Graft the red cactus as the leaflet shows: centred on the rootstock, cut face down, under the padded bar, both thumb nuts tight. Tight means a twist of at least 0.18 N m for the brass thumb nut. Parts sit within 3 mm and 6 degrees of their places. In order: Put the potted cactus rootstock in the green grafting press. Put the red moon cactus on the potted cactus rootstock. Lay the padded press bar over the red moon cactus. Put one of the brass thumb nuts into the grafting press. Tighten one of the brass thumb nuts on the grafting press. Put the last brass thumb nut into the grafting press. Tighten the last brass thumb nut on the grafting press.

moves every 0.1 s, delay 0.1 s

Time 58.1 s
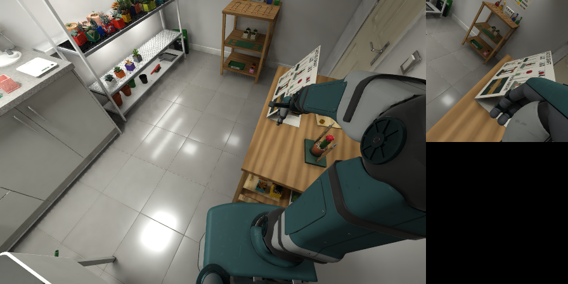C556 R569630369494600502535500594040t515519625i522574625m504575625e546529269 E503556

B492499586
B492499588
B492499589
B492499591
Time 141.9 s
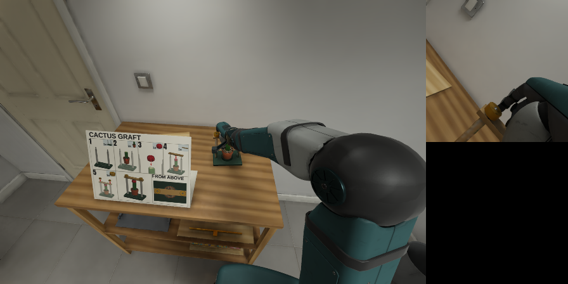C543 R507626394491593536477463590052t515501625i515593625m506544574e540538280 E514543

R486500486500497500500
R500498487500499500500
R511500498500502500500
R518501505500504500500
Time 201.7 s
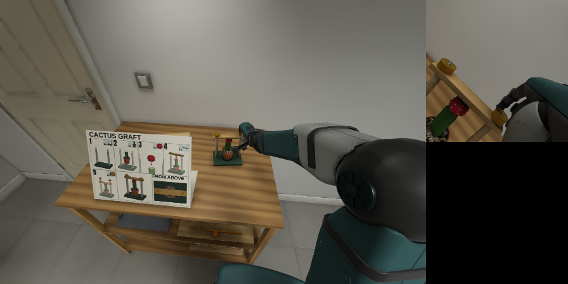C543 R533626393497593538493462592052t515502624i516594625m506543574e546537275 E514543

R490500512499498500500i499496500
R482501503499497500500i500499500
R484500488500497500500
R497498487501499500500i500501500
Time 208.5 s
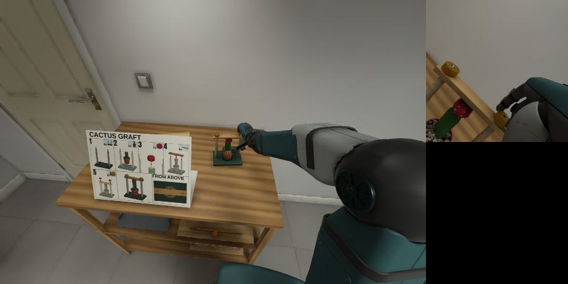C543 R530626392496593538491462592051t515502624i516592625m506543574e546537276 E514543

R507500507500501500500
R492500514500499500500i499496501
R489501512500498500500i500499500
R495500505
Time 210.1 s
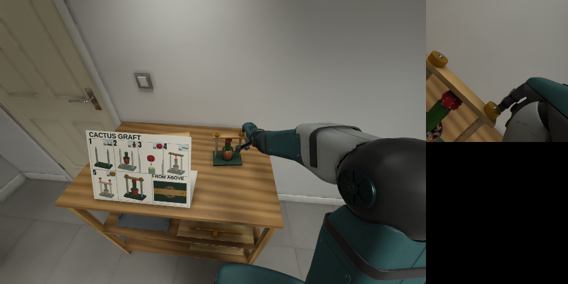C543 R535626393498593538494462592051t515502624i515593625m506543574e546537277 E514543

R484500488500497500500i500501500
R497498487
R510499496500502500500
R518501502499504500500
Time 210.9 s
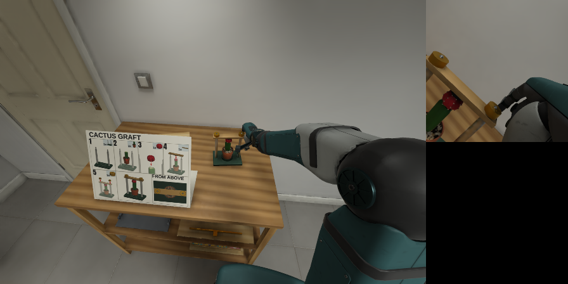C543 R535626394497593537494463593051t515502624i515592625m506543574e546537277 E514543

R484500488500497500500
R497499487
R511500497500502500500
R519501502500504500500
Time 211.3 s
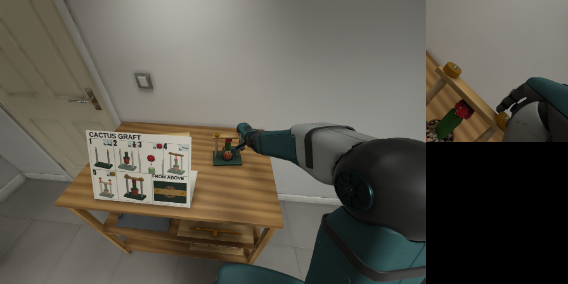C543 R529626393496593537490463592051t515502624i515591625m506543574e546537276 E514543

R519500501500504501500
R506500507500501500500
R490500513500498500500i499497501
R482501503500496500500i500499500
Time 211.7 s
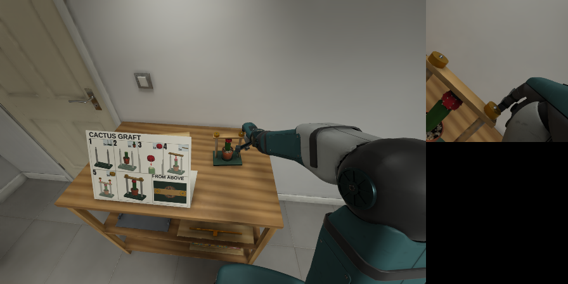C543 R535626394497593537494462593051t515502624i515592625m506543574e546537277 E514543

R484500488500497500500
R497498487500499500500
R510499497500502500500i500501500
R519501502500504500500
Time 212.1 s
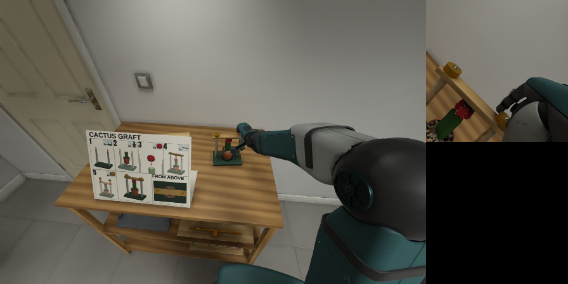C543 R530626393496593537490462592051t515502624i515591625m506543574e546537276 E514543

R519501501500504500500
R506500507500501500500
R490500513500498500500i499497500
R482501503500497500500i500499500
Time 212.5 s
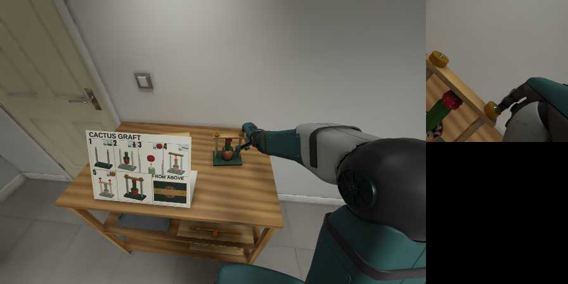C543 R535626394498593538494462592051t515502624i515593625m506543574e546537277 E514543

R484500488500497500500
R497498487500499500500
R510499497500502500500
R518501502500504501500
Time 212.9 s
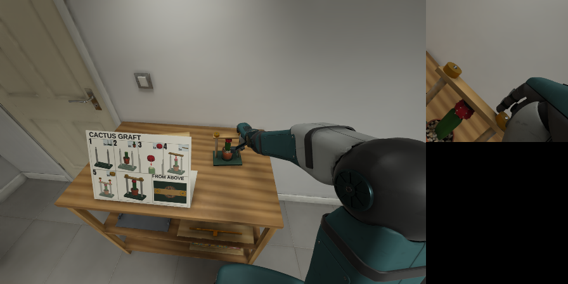C543 R530626392496593537490462592051t515502624i515592625m506543574e546537276 E514543

R519501502500504501500
R506500507500501500500
R490500512500498500500i499497501
R482501503500496500500i500499500
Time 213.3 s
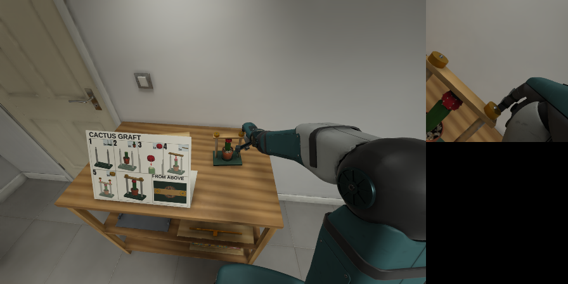C543 R535626394497593538494462592051t515502624i515592625m506543574e546537277 E514543

R485500488500497500500
R497499487500499500500
R510499497500502500500i500501500
R518501502500504500500
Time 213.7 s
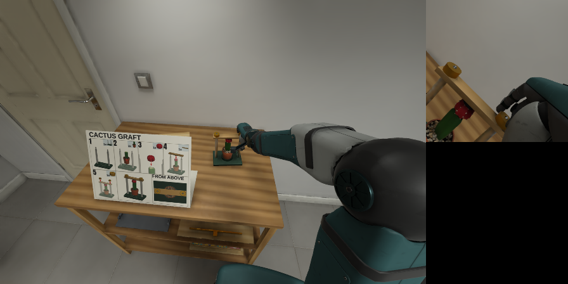C543 R530626392496593537491462592051t515502624i515592625m506543574e546537276 E514543

R519500502500504500500
R507500507500501500500i498497500
R492500514500499500500
R489501513499498500500i500499500
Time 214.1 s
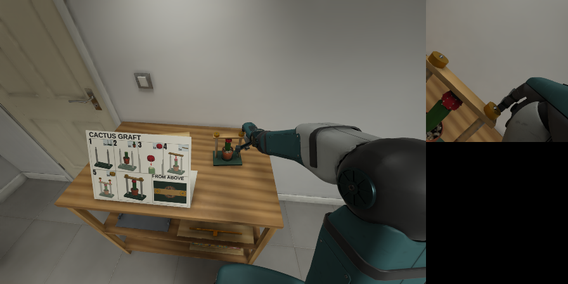C543 R535626393498593538494462592052t515502624i515593625m506543574e546537277 E514543

R495500505
hold
hold
R492500491501498500500
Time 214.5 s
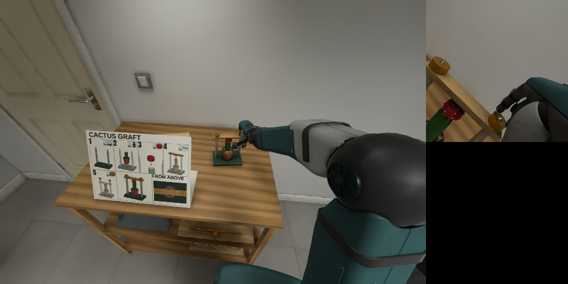C543 R532627397497593537492463593051t515502624i515592625m506543574e546538279 E514543

R488500483
R497499486
R511499496500502500500
R519501502500504500500
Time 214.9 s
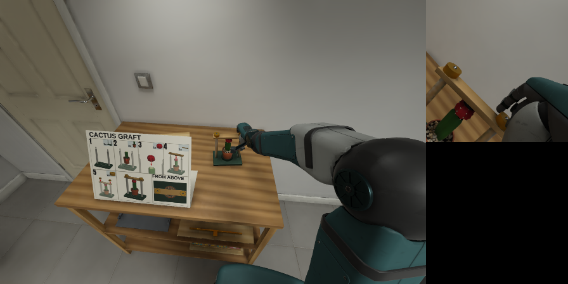C543 R530626393496593538491462592051t515502624i515592625m506543574e546537276 E514543

R519500502500504500500
R506500507500501500500
R490500513500498500500
R481501503500497500500
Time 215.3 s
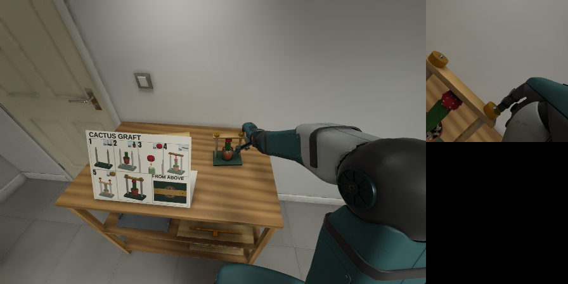C543 R535626394498592538494462592051t515502624i515592625m506543574e546537277 E514543

R484500488500497500500
R497498487500499500500
R510499497500502500500
R518501502500504500500
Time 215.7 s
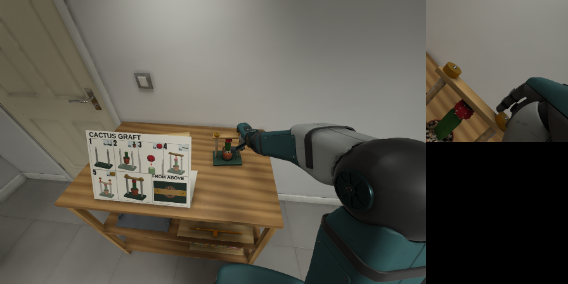C543 R530626393496592538490462592051t515502624i515592625m506543574e546537276 E514543

R519501501500504500500
R507500507500502500500
R490500513500498500500i499497501
R481501503500496500500i500499500
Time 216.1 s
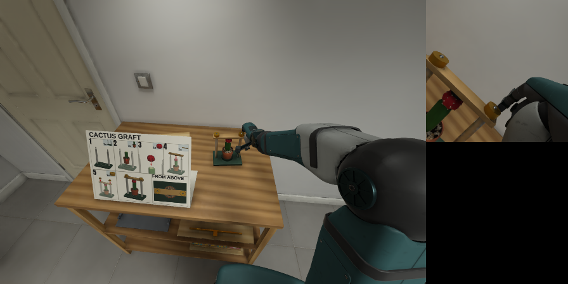C543 R535626394497592538494462592051t515502624i515592625m506543574e546537277 E514543

R484500488500497500500
R498498487
R510499497500502500500i500501500
R518501502499504500500
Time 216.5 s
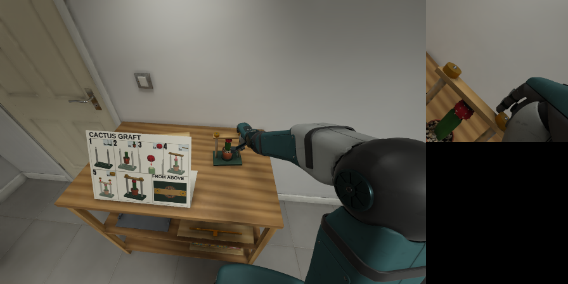C543 R530626393496592538490462592051t515502624i515591625m506543574e546537276 E514543

R519501502500504501500
R506500507500502501500i499497501
R490500513500498500500i499497500
R482500503500496499500i500499500
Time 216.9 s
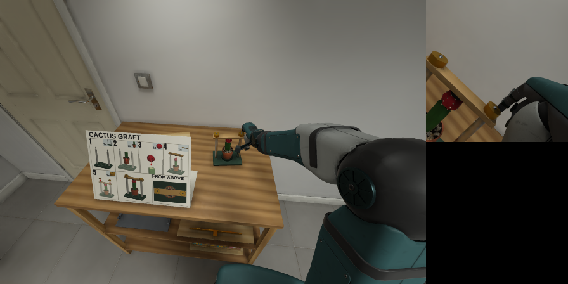C543 R535626394497593538495462592051t515502624i515593625m506543574e546537277 E514543

R484500488500496500500
R497499487500499500500
R510500497500502500500
R519501502500504500500
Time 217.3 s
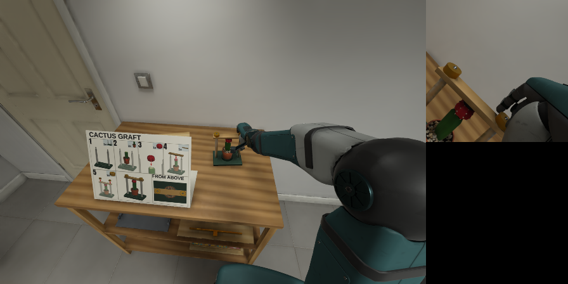C543 R529626393496593538490462592051t515502624i515591625m506543574e545537276 E514543

R519500501500504501500
R506500507500501500500
R490500514500498500500i500497500
R488501513i500499500
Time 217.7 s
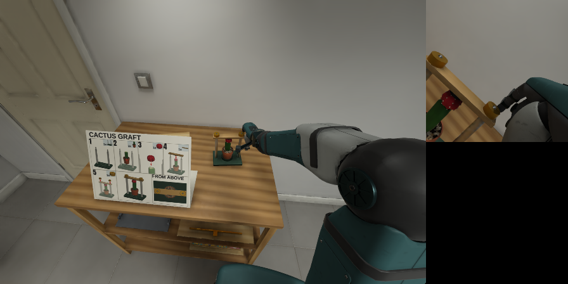C543 R535626394497593538494462592051t515502624i515592625m506543574e546537277 E514543

hold
R500499500i500501500
hold
R500499501499500499500t500505500i500494500
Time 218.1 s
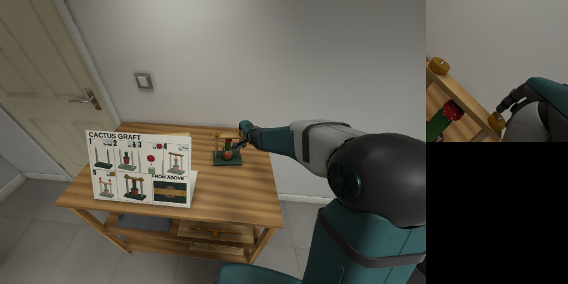C543 R532626397497593538493462592051t515502624i515591625m506543574e546538279 E514543

R499495504492499497500t500511500i500488500
R499491507485497494500t500511500i500488500
R498489509481492489500t500511500i500488500
R497489509481487485500t500510500i500490500
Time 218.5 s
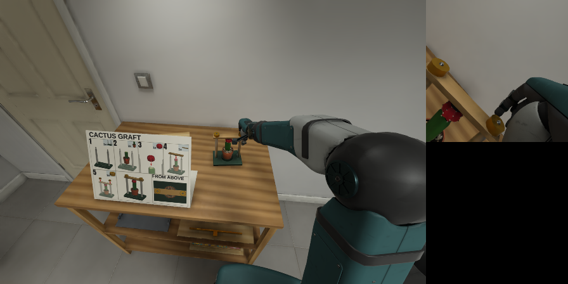C543 R532625398500596528489472596037t515510625i515581625m506543574e546538280 E514543

R497493506487482482500t500509500i500495500
R497498502493478481500t500499500i500499500
R498501499497479483500t501507499i501489498m500500499
R499501500498484487500t500503500i500497500m500501500
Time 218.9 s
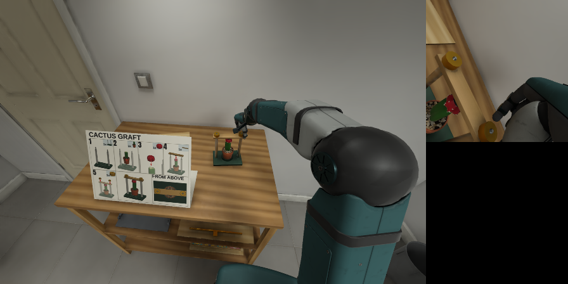C543 R532622400519597511463497593024t515520625i515573625m506543574e544541286 E514543

R500501501499491493500t501513498i501488498m500500499
Rt500499500i500502501m500500501
Rt500498500i500504500
R500500499500500500500i499506501
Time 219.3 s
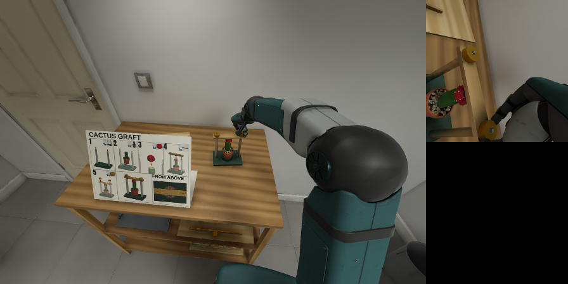C543 R532623400529595513449504586013t515526624i516565624m506544574e544541287 E514543

Rt500503500i499497500
Rt500505500i499497500
Ri500495500
Rt500504500i500495500
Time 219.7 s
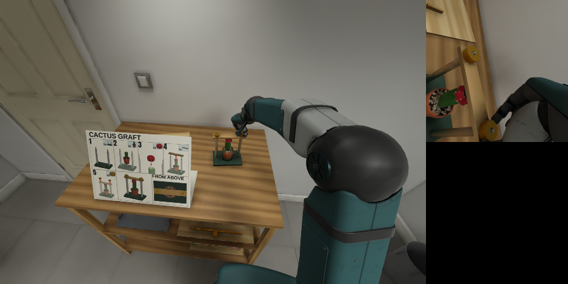C543 R532623400529595513449504586017t515524624i515568625m506543575e544541287 E514543

Rt500504500
Rt500499500i500499500
R500500500t500506499i501493498m500500498
Rt501512497i502487496m500500497
R500500500500501501500t502516495i503483494m500500497
R501499500498505503500m500500497
R501499500497510507500t502517495i503484495m500500497
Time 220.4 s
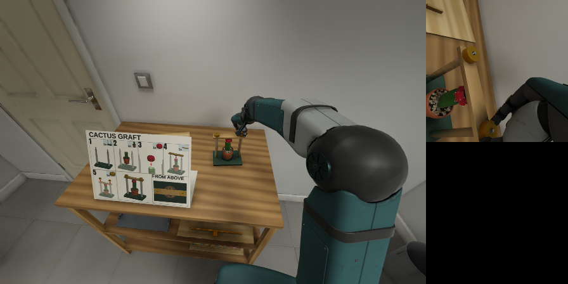C543 R532623400529595513449504586010t515529624i515564625m506544572e544541287 E514543

R502499501495516511500m500500497
R502499501495520513500i502484495m500500497
R503499501495523515500m500500497
R503499500496524516500
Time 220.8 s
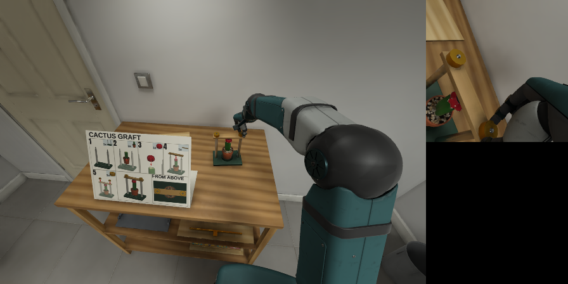C543 R532623400517598503467503594010t514529624i516564625m506544568e544542289 E514543

R503499500498525516500t504516495m500500497
R503499500499525516500
R504500499501524516500
R503500499502523515500t507516496m500501498
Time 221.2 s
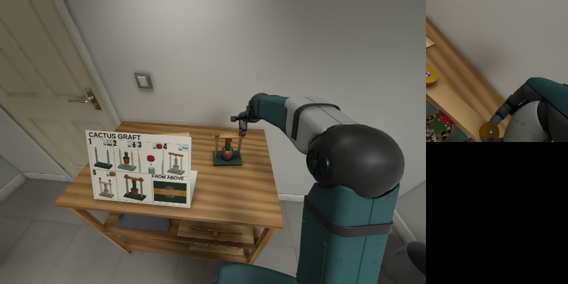C543 R532623400494600497501503600010t512529624i516564625m507544565e545542289 E514543

R503500498502519513500
R502500499502513510500
R501500499501507505500
R501500499t509517495
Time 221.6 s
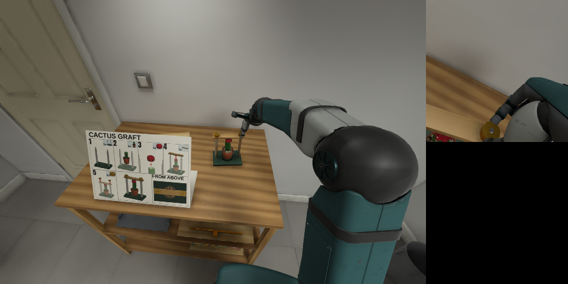C543 R532623400475597504526503596010t512529624i516564625m507545563e546541286 E514543

hold
R501500500500500500500
Rt507512497i501487496
Rt502504499i500496499
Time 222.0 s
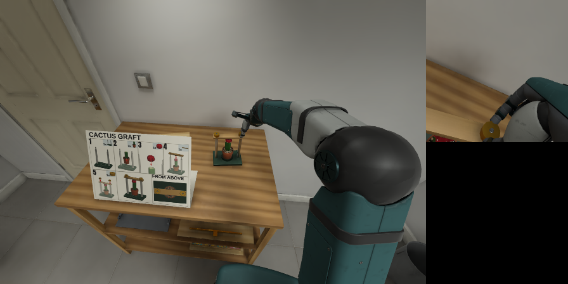C543 R532623400474596504528503596010t512529624i516564625m507545563e546541286 E514543

Rt500499500i500501500
Rt500497500i500503500
Rt500495500i500505500
Rt502495500i500505500m500499505
Rt503496500m500498507
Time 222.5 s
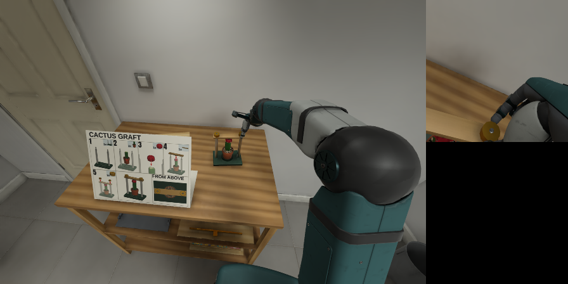C543 R532623400474596504528503596017t511525624i516569625m507545563e546541286 E514543

Rt503498500i500501500m500498508
R500500500500499499500t502500500m500500506
R498499500499491494500m500501504
R497499501498482487500
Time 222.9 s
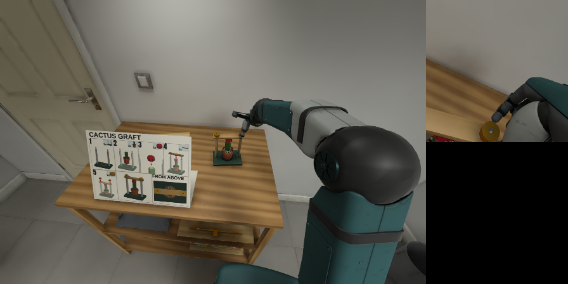C543 R532623400475597504527503596019t515523624i516571626m507543572e546541286 E514543

R496499501498473481500
R495500501499467477500
R495500499502464476500
R495501498504464476500m500500501
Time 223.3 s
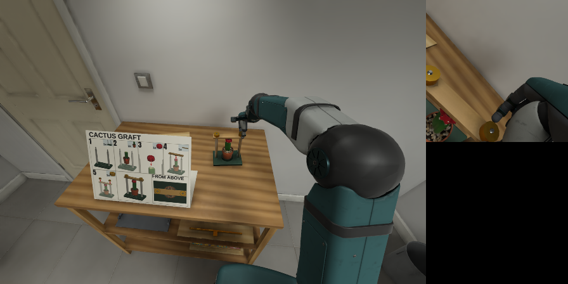C543 R532623400503600498488503599019t515523624i516571626m507544574e545542289 E514543

R497500498506469479500
R498500499507476483500
R499500499504486491500
hold
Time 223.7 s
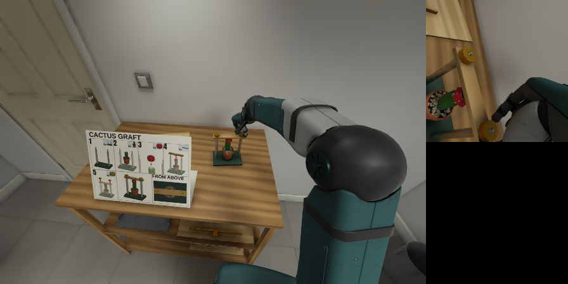C543 R532623400529595513450503587019t515523624i516571626m507544574e544541287 E514543

hold
R500500500500500500500
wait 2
Rt500504501i499495500
hold
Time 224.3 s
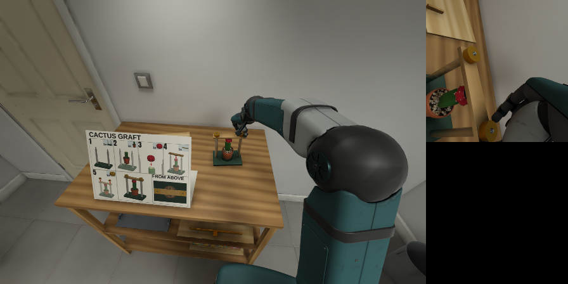C543 R532623400530595513449504586019t515523624i516571626m507544574e544541287 E514543

Rt500504500i500494500
Rt500506500i500494500
Rt500506500i500499500
Rt501504499i501495499
Rt501510497i502489497m500500497
Rt502516495i503482494
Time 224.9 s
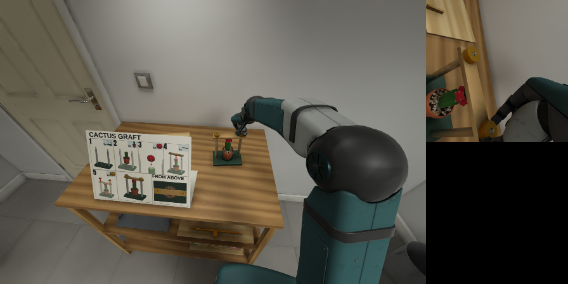C543 R532622400529595513449504586012t515528625i515566626m507544574e544541287 E514543

R500500500500501501500t502517495i503482494m500500497
R501500500499505504500t502518495i503481494m500500497
R502499500497510507500m500500497
R502499501495516511500i502482494m500500497
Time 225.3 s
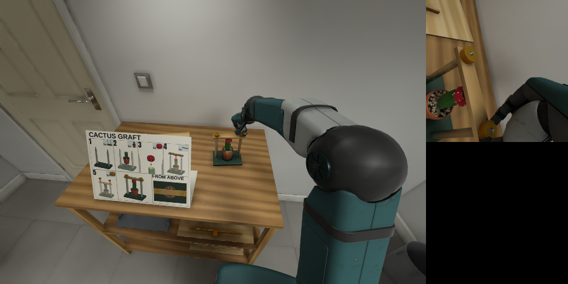C543 R532623400527596511453503588010t514529624i516564626m507544570e544541287 E514543

R502499501495520514500m500500497
R503499501495523515500
R503499500496524516500t506518495m500500497
R503500500498525517500
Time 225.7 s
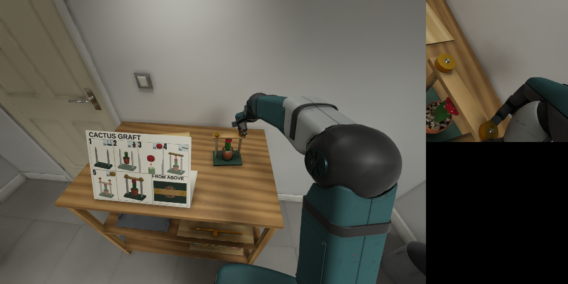C543 R532623400509600499479503598010t511529624i515563625m507544567e544542289 E514543

R504500500499525517500t509518495m500500497
R504500499500524516500
R505500499501522515500
R504500498502519513500t509518495m500501499
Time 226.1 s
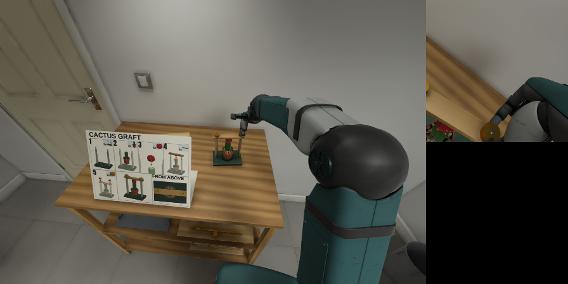C543 R532623400485599499513503599009t511529624i515563625m507544564e545542288 E514543

R504500498502514510500
R503500499502508505500
Rt510518495i502484495
R502500499
